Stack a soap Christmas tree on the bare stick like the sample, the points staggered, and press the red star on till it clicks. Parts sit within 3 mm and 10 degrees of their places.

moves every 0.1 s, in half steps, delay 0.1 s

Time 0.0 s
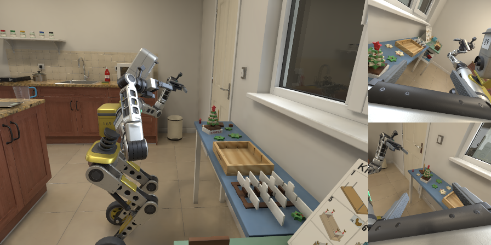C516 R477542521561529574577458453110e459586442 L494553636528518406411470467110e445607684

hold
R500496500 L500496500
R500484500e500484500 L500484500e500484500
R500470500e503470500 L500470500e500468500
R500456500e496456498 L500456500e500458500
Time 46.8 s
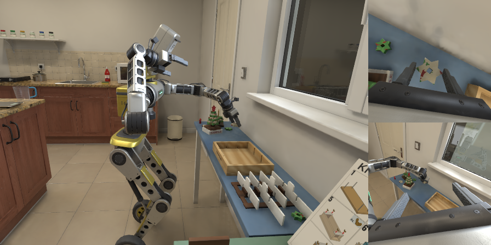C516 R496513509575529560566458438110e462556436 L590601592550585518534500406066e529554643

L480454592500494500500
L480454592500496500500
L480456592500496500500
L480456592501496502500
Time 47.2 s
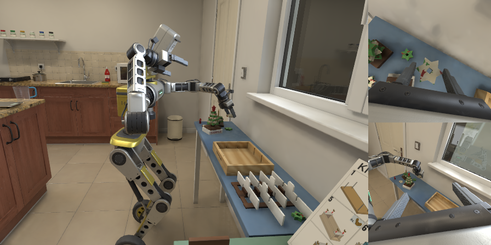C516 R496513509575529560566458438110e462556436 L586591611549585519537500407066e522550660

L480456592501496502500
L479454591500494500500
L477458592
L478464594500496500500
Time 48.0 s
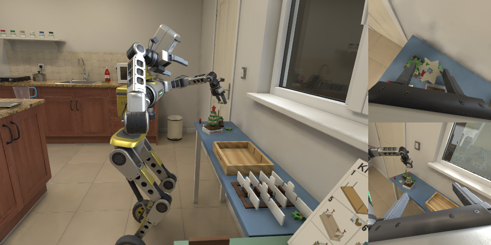C516 R496513509575529560566458438110e462556436 L576577651547585522542500409066e497546683

L488548553500498500500
L492546539
L494538527
L495524515
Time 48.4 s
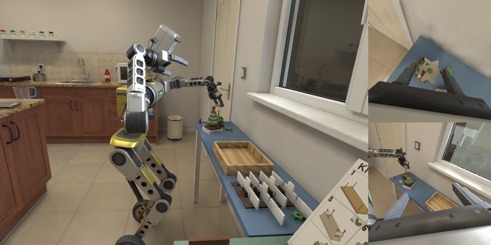C516 R496513509575529560566458438110e462556435 L574586661547585522544500410066e488548688

L498512507
L498504501
hold
hold
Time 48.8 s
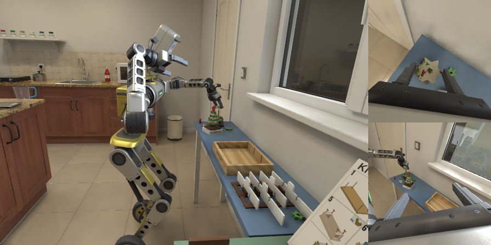C516 R496513509575529560566458438110e462556435 L573589662547585522544500410066e486549689

hold
L502504499
L502510499
L502516499501498502500
L500520500
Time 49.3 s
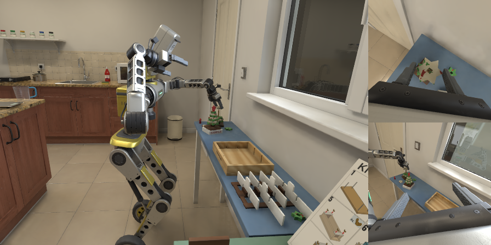C516 R496513509575529560566458438110e462556435 L573590662547585523544500410066e487549689

L500522500500500500500
L498524501
L500532500
L500540500
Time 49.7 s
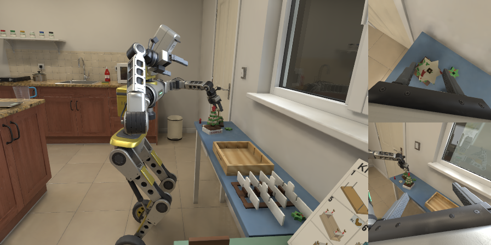C516 R496513509575529560566458438110e462556435 L573595662547585523544500410066e487550688

L500546500
L500544500
L500532500
L500518500500500500515
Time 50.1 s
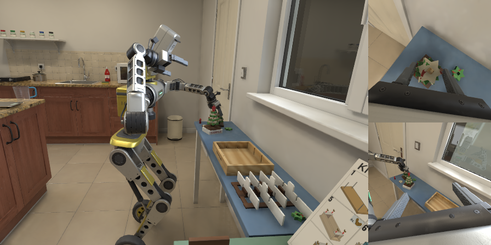C516 R496513509575529560566458438110e462556435 L573605662547585523544500410066e487552688

L500508500
hold
hold
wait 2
L488484495
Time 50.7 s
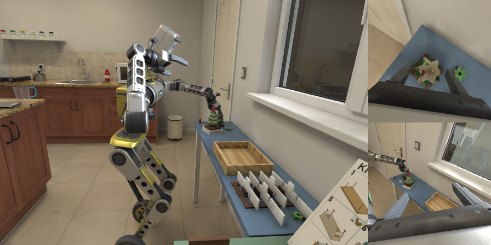C516 R496513509575529560566458438110e462556435 L573606662547585523544500410081e487553688

L477468489
L467450478500506500500
L465440472501512502490
L476442470501524502500
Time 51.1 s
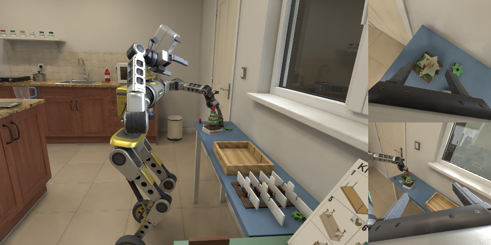C516 R496513509575529560566458438110e462556435 L569600660547585522543500409081e484551689

L495452470500532503500
L513462470500536503500
L527472471501538504500
L536486471501538504500e525492489
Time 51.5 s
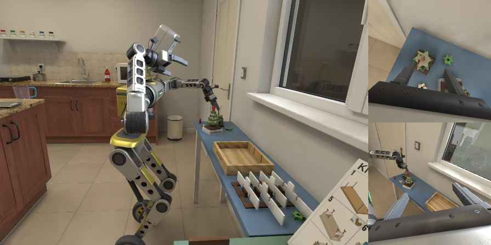C516 R496513509575529560566458438110e462556435 L567589653550586513522501403071e483550690

L540498470500538503500e526494488
L539512471500538503500e529500491
L534526475500538503500e526506490
L530532476500536503500e522506491
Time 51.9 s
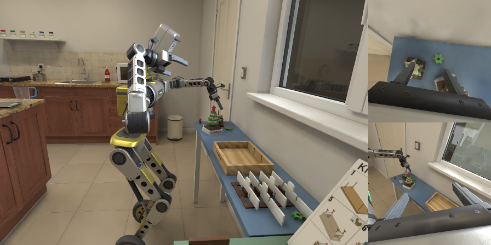C516 R496513509575529560566458438110e463556436 L574588648549587500497502400071e489549688

L527536479500536503500
L524540482501538502500
L521542484501538502500
L518542484500536503500
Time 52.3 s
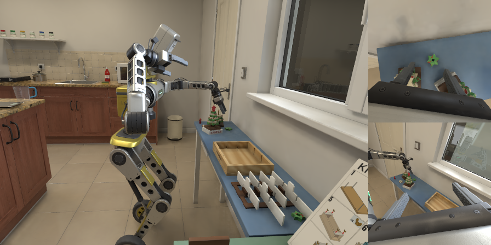C516 R496513509575529559566458438110e462556436 L581596643545588486466502406071e494550685

L517542483500536503500
L515542484501538502500
L517544485501538502500
L517548485500536503500
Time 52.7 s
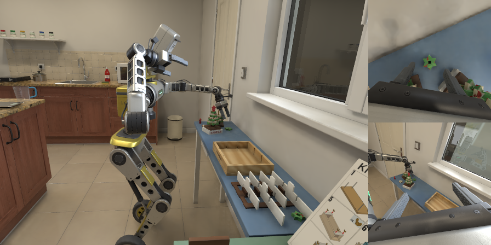C516 R496513509575529559566458438110e462556436 L585605639537589475442501419071e499554682

L517554485500532503500
L514552488501520502500
L509544492
L505524496500502500500
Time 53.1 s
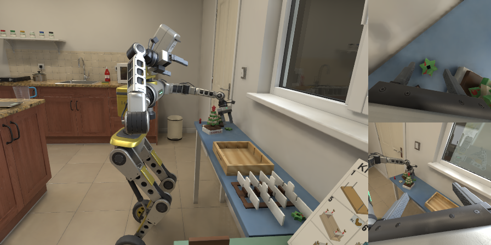C516 R496513509575529559566458438110e462556436 L588615636529590468426500433071e505558677

hold
L500500500
hold
hold
hold
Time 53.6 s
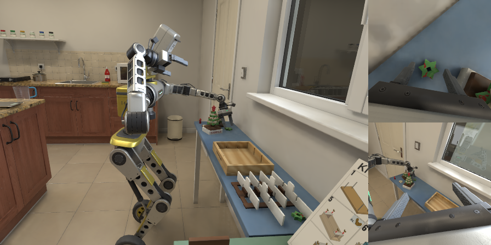C516 R496513509575529560566458438110e463556436 L589620635528590467425500434071e506559676

L502510499
L502520499
L502524496
L502520496502498499500
L502512499
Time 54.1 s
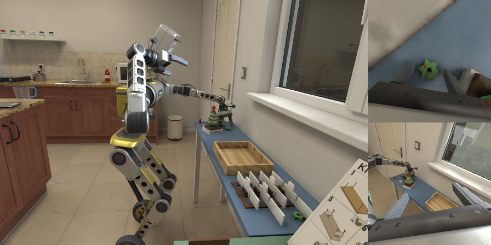C516 R496513509575529560566458438110e463556436 L589622635528590467425500434071e506561676

L500504500500500500500
hold
L500500500500500500460
L500500500500500500460
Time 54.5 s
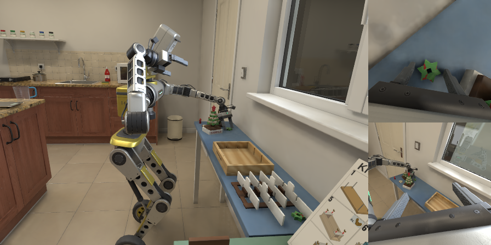C516 R496513509575529560566458438110e463556436 L589624635529590468425500434071e506561676

L500500500500500500460
L500500500500500500490
L500496500500500500490
L498480501500500500490
L498460504
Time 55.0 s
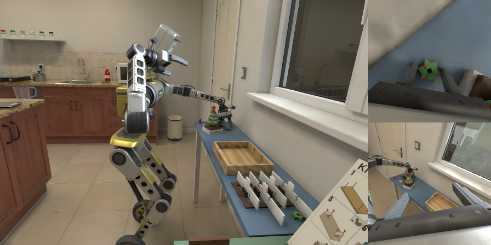C516 R496513509575529560566458438110e463556436 L589624635529590468425500434058e506561676

L495438507500494500500
L494426511500488500500
L494436511500478500500
L497458508500468500500e491476511
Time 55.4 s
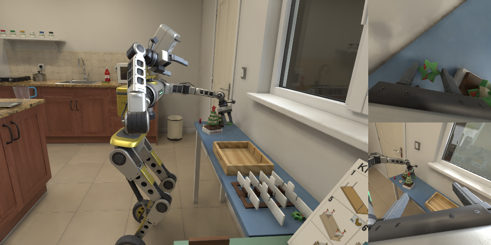C516 R496513509575529560566458438110e463556436 L588612636531590469428501431058e504557678

L499472508500462500500
L498474510500462500500
L498476510498462501500
L496476511498462501500
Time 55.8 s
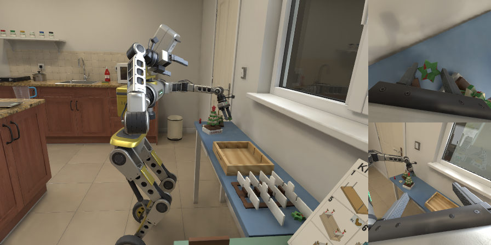C516 R496513509575529560566458438110e462556436 L588605638538590478448501414058e502553680

L496476511500462500500
L495476512500462500500
L495478512501462502500
L493478514501462502500
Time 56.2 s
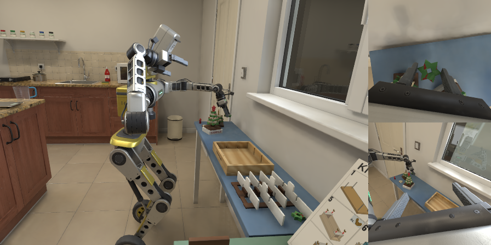C516 R496513509575529560566458438110e462556436 L587600641542590489475500403058e500551681

L492478515500462500500
L493478517500462500500
L492480518500462500500
L489482518500462500500
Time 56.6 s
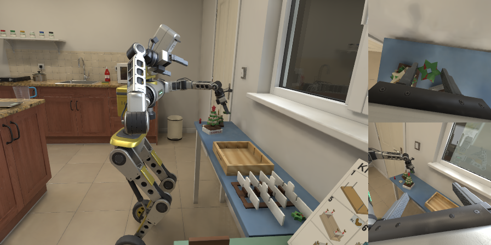C516 R496513509575529560566458438110e462556436 L585595644543590502503500400058e500550681

L489482521500462500500
L489482521500462500500
L487484519500462500500
L486486520501462502500e505488496
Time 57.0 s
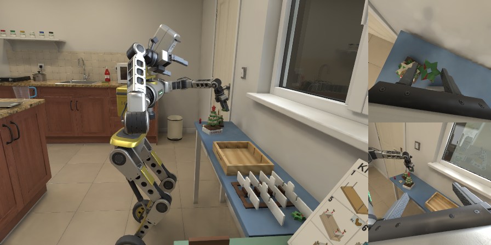C516 R496513509575529560566458438110e462556436 L583591648541590513531500405058e501548681

L486488523501462502500
L486490523500462500500
L484492524500462500500
L484492524500462500500
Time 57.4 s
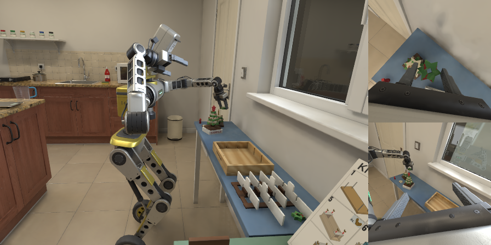C516 R496513509575529560566458438110e463556436 L580588653535590525557500418058e502547680

L481496524500462500500
L480500526500464500500
L480506528501472502500
L480510528501480502500
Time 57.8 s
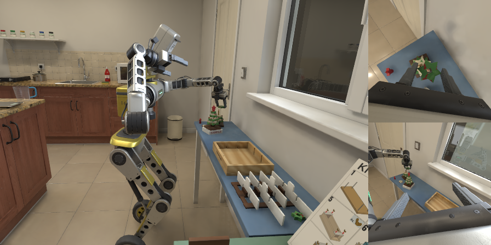C516 R496513509575529560566458438110e463556436 L576587658528590533575500434058e502547680

L484508522500490500500
L492506512
hold
hold
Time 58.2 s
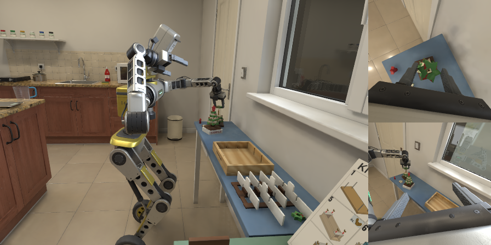C516 R496513509575529560566458438110e463556436 L573589663524590536583500444058e499547682

hold
L499504498
L499510496
L500516497500498500500
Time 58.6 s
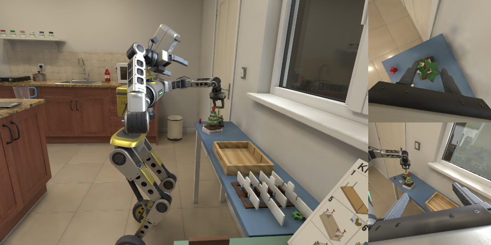C516 R496513509575529560566458438110e462556436 L573589663524590536583500444058e499547682

L500520500
L500520500
L500524500
L500540500
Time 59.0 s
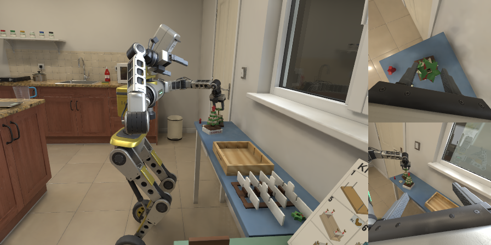C516 R496513509575529560566458438110e462556436 L573593663524590536583500445058e499548682

L500552500
L500540500
L500520500499500498514
L500508500
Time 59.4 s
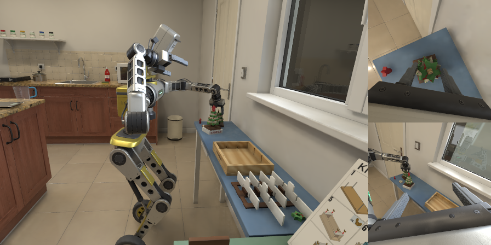C516 R496513509575529560566458438110e462556436 L573602663524590536583500445058e499551682

hold
hold
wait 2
L492484488
L483472478
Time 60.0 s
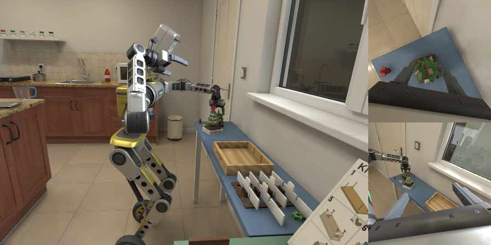C516 R496513509575529560566458438110e462556436 L573603663524590536583500445072e499551682

L468476470500504500500
L453492467500508500500e482490513
L438512469502518499500
L432532472503530497493
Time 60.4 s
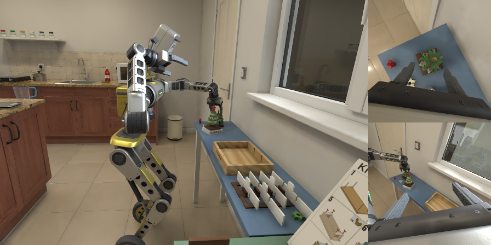C516 R496513509575529560566458438110e463556436 L566599657525590535582500442072e497550684

L429548474505536496500
L432554477505536496500
L440556481503534497500
L454556484502528499500
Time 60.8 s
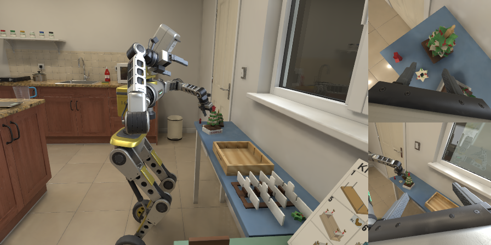C516 R496513509575529560566458438110e463556436 L551608651536588531565500424065e485551689

L476550494502518499500
L494542500
L503524503
L501508502
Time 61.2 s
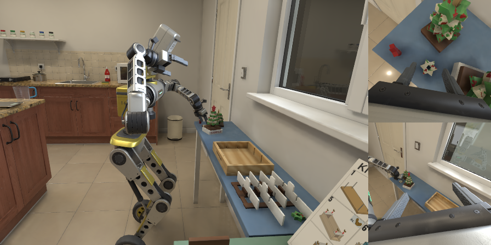C516 R496513509575529560566458438110e463556436 L545617649541587526554500416065e480553691

hold
hold
L504512502
L507522505
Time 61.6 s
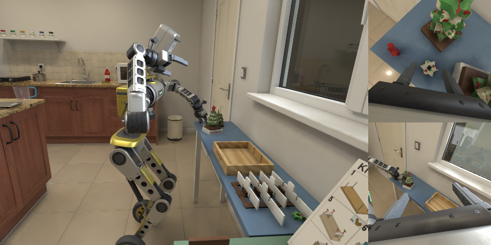C516 R496513509575529560566458438110e463556436 L545620649541587526554500416065e480553691

L507524505500500503500
L507520502
L504512502
hold
